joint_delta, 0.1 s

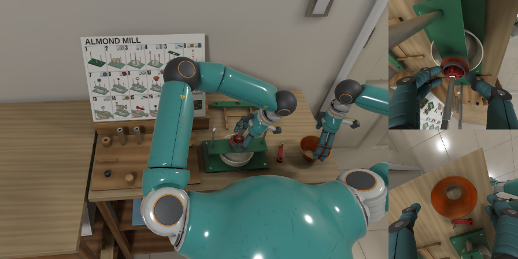R joints 99 103 -62 132 104 -85 -105, 383 -308 91, 0 1 -100, -94 34 0, 126, tips 0 -73 146, 12 71 146, -12 71 146. L joints 145 26 -95 103 -74 93 -95, 404 -20 111, 22 37 -90, -95 30 -10, 45, tips 0 33 146, 12 -30 147, -12 -28 146. Torso joints 368. Base. Camera -191 207 890, 63 -8 -77, -9 -100 2

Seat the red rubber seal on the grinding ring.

Rt500501500i500500500m500500500 L500500500500500500500507t500506499i500492499m500491500
